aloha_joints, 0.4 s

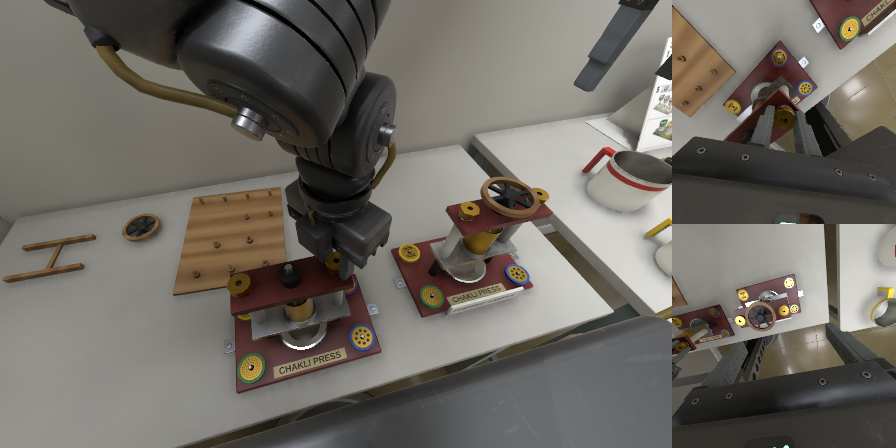R joints -1 146 20 108 -80 58 124, 358 -428 409, 0 0 -100, 0 -100 0, 110. L joints 138 -9 -100 116 -49 33 -12, 308 -66 221, 0 0 -100, -83 -56 0, 27. Torso joints 668. Base. Camera 124 -19 538, 61 -15 -78, -24 -97 0
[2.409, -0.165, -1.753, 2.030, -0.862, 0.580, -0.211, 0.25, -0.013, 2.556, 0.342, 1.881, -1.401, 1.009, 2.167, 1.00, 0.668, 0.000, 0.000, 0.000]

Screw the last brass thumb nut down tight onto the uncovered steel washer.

[2.469, -0.178, -1.816, 2.035, -0.757, 0.596, -1.169, 0.17, -0.012, 2.556, 0.342, 1.882, -1.401, 1.009, 2.167, 1.00, 0.668, 0.000, 0.000, 0.000]
